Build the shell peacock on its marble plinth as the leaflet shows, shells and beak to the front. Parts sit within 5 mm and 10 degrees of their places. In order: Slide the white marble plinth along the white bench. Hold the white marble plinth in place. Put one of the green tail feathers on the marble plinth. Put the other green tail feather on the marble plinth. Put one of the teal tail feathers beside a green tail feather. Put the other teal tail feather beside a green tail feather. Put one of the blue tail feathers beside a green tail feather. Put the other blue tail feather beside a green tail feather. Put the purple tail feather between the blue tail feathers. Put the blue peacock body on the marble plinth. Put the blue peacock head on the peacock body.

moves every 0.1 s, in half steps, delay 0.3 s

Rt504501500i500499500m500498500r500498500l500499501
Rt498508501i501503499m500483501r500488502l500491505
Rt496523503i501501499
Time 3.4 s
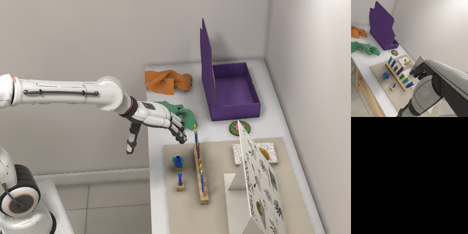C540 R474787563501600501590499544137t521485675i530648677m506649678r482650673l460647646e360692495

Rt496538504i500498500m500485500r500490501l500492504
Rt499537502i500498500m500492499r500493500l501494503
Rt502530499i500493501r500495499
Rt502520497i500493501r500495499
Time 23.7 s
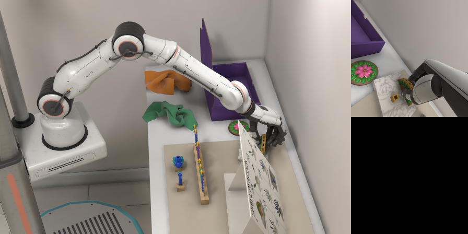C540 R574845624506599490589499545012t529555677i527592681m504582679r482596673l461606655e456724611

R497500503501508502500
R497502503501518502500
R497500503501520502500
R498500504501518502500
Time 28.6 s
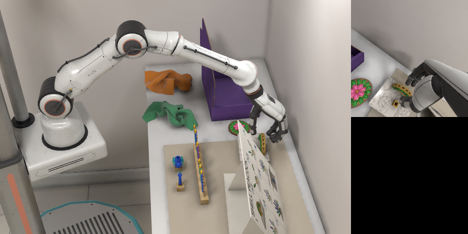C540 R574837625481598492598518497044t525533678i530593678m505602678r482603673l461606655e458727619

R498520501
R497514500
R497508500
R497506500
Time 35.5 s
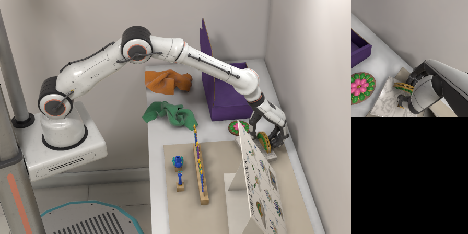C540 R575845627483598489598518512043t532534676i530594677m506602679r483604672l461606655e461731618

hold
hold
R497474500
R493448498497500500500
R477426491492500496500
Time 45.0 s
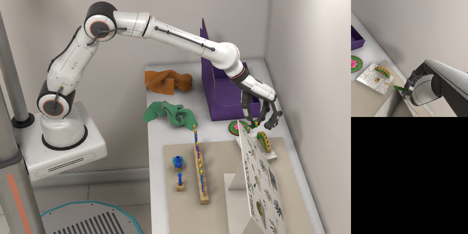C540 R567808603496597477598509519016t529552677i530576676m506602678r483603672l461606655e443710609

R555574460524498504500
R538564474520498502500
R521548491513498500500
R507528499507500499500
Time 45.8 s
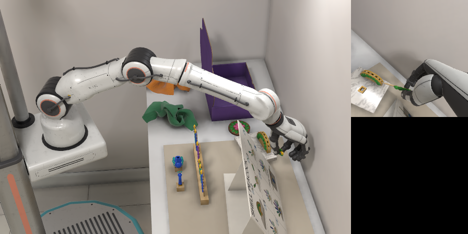C540 R587831593489599504596510525016t529552677i530576676m506602678r483603672l461606655e464739597

hold
R497498503
hold
hold
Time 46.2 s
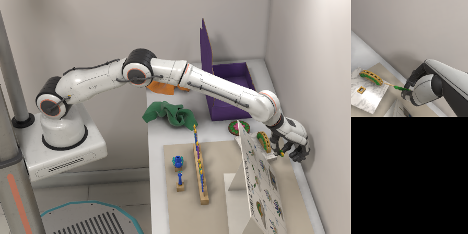C540 R587832593490599504597509525016t529552677i530576676m506602678r483603672l461606655e464739597

hold
R496496501
R495496504
R497496503
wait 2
R497500505500502503500
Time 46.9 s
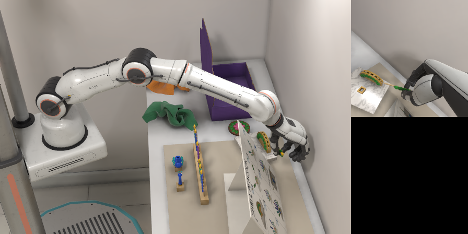C540 R587832593490599504597509525016t529552677i530576676m506602678r483603672l461606655e464738597

R496502511498504504500
R496504514
R496502511
R495502509
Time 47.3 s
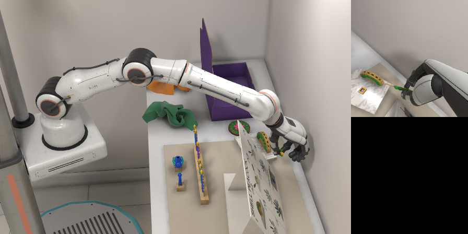C540 R586832594488599504597511523016t529552677i530576676m506602678r483603672l461606655e465739598

R493504514
R491508518
R491506518
R493506516
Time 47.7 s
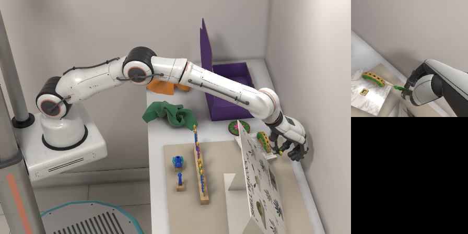C540 R586833597488599504597511523016t529552677i530576676m506602678r483603672l461606655e464738599

R494506515
R495504509
R497500505
R497498503
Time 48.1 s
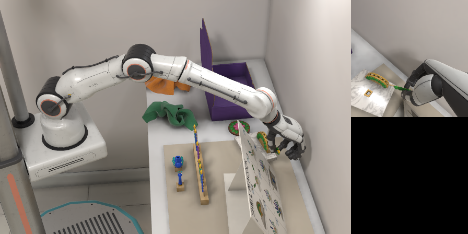C540 R585835600488599503597511523016t529552677i530576676m506602678r483603672l461606655e464737601

hold
hold
hold
Rt507484499i499507500
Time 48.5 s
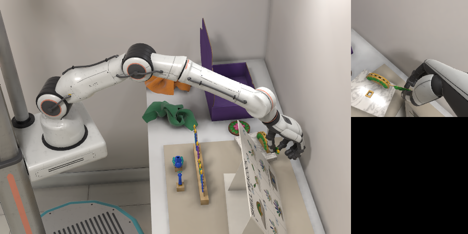C540 R585836601488599503597511523016t528552677i530576675m506602678r483603672l461606655e464736601

Rt512487498i498507500
Rt516487497
Rt502487499i499507500
Rt493495501i501510501
Rt489499502i502510502
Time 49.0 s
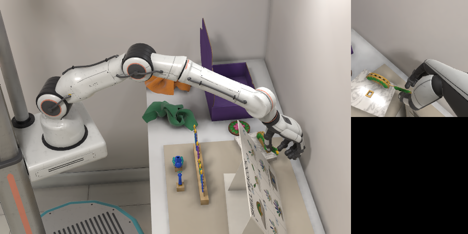C540 R584836601488599504597511523032t540539676i528582675m506602678r483603672l461606655e464736601

Rt492503501
Rt496503501i501502502
hold
hold
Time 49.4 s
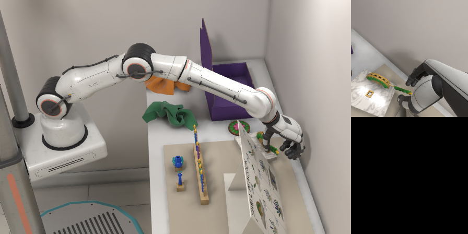C540 R584836601488599504597511523041t532535677i530593677m506602678r483603672l461606655e464736601

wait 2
R496472498
R496444495
R498414491
R494400489501500502500
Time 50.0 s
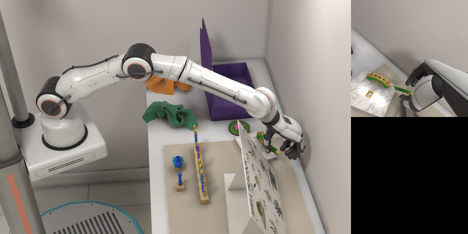C540 R584836601487599504597511523040t530537677i530593678m506602678r483603672l461606655e463736601

R479396487504500505500
R462398482508500509500
R445406478511500514500
R437414477514500514500
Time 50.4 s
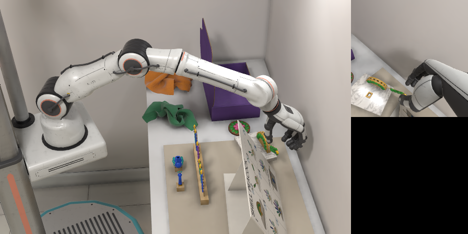C540 R584817599488599504597511523040t530537677i530593678m506602678r483603672l461606655e459729600

R430422478516500516500
R423424478520500518500
R418430479522500518500
R414438480525502518500
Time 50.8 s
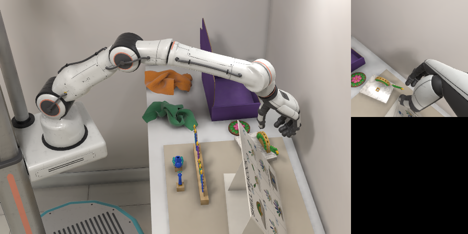C540 R572798594480597513596517524040t530537677i530593678m506602678r483603672l461606655e453722596

R407444481530502517500
R402450482534502516500
R406464484537504513500
R410478486537506511500
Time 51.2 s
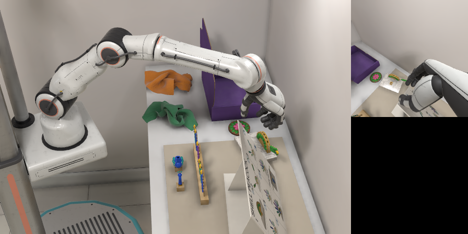C540 R554783590469591529594523526040t530537677i530593678m506602678r483603672l461606655e444714592

R416496486539506507500
R423510488539508504500
R432530486538510502500
R439544486537512498500
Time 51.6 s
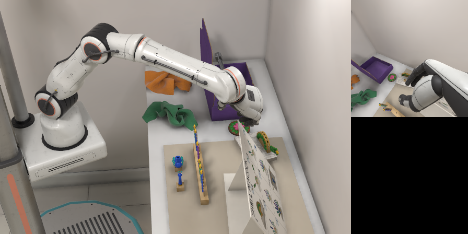C540 R534776588465578552593522529040t530537677i530593678m506602678r483603672l461606655e434708587

R449562482536514496500
R455578480536516494500
R464590478532516492500
R468602477528518490500
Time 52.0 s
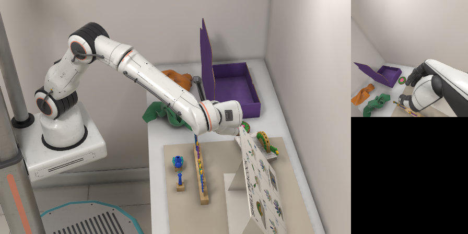C540 R521782586471561574596513526040t530537677i530593678m506602678r483603672l461606655e429707582

R475608476525518490500
R482606478521516491500
R487592485515512493500
R494566492506508495500
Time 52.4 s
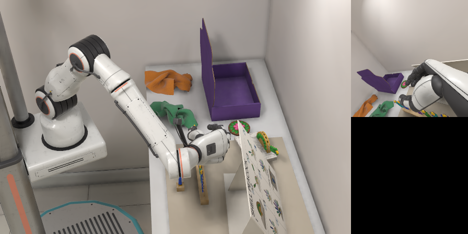C540 R514802581486543589599501515040t530537677i530593678m506602678r483603672l461606655e432716570

R496538498
R497516500
hold
R498500501500500500500
